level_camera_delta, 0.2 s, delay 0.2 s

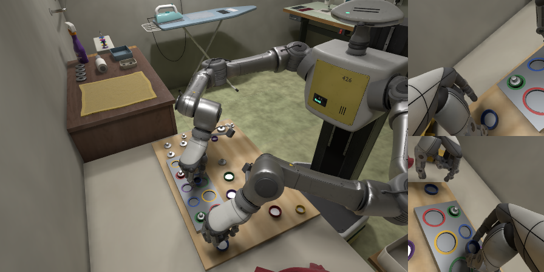R -65 634 561, 2 100 1, -61 2 -79, 13, tips 15 30 134, 16 71 135, 7 48 68, -11 47 60. L 3 643 363, -1 100 1, 96 1 29, 31, tips 13 -18 134, 16 -83 135, 7 -47 80, -11 -43 71. Base. Camera 713, -4 62 78, 100 7 0

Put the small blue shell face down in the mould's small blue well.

R484502447499500501487t501511497i502489497m500500500r500500500 L500500500500500500501t500500500i500500500m500500499r500500500 B500500500
